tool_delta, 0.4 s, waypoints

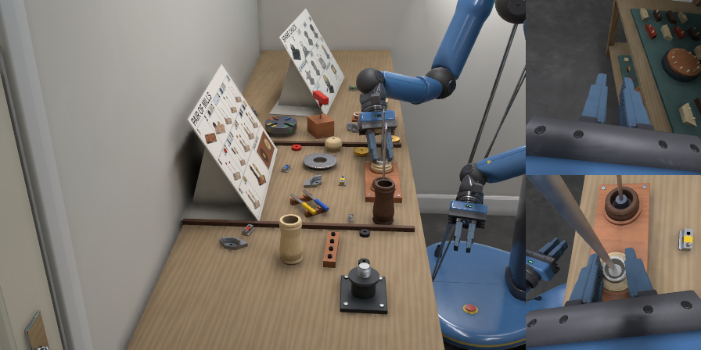R 290 739 1568, 7 71 -70, -100 0 -10, 31. L 490 948 1442, -31 50 -81, -93 0 36, 20. Base. Camera 1614, -2 45 89, 100 4 0

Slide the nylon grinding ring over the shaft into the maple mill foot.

R500500500500500500515 L500500500 B500500500
